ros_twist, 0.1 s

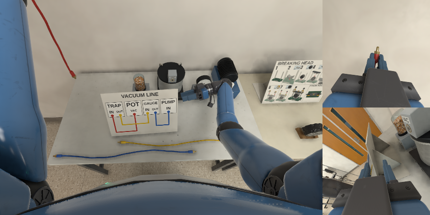R 557 -144 193, -14 97 -22, 86 1 -50, 38. L 620 320 1100, 97 20 14, 20 -98 0, 14. Base. Camera 96 -5 860, 51 -2 -86, -3 -100 0

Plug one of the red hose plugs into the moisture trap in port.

right_twist: {linear: {x: 0.000, y: 0.000, z: 0.000}, angular: {x: 0.00, y: 0.00, z: 0.00}}
right_gripper: {position: 0.038}
left_twist: {linear: {x: 0.000, y: 0.000, z: 0.000}, angular: {x: 0.00, y: 0.00, z: 0.00}}
left_gripper: {position: 0.000}
cmd_vel: {linear: {x: -0.011, y: -0.071}, angular: {z: 0.18}}
